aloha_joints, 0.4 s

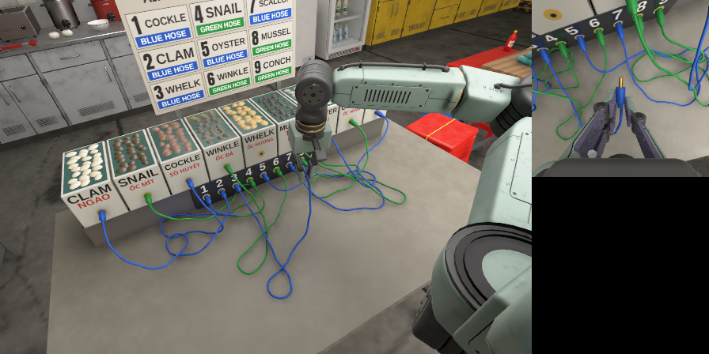R joints 69 107 -78 119 104 -90 70, 659 -52 135, 13 -4 -99, -31 -95 0, 13. Torso joints 621. Base. Camera 213 267 608, 68 -31 -67, -47 -88 -6
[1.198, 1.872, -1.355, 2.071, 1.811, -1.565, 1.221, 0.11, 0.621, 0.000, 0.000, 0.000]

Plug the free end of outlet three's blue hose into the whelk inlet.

[1.000, 1.842, -1.401, 1.885, 1.767, -1.557, 0.925, 0.00, 0.620, 0.000, 0.000, 0.000]
